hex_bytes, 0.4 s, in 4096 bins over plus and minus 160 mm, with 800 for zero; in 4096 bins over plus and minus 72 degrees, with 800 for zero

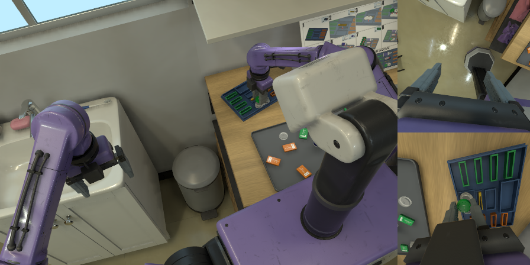R 97 969 808, 1 100 -2, -52 2 85, 30. L -295 623 322, 0 100 0, 92 0 40, 94. Base. Camera 1827, -12 82 56, 99 14 0

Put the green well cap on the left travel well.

7FA81082E7FD8077F6B2E800800800800800800000800800800
